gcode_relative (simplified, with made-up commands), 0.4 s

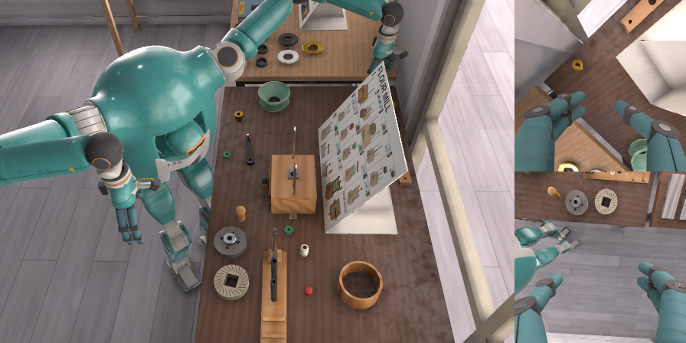R 383 -254 347, 1 2 -100, 84 -55 -1, 107, tips 0 -63 145, 12 62 147, -12 62 146. L 295 703 193, 0 0 -100, 12 -99 0, 42, tips 0 30 145, 12 -29 147, -12 -29 147. Base. Camera 1019 -359 1221, -50 36 -79, 62 78 -3

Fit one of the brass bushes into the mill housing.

T1 G91 G1 X0.0 Y0.0 Z0.0 A0.0 B0.0 C0.0 S107.5
T2 G91 G1 X30.9 Y45.6 Z-72.9 A0.0 B0.0 C0.0 S42.2
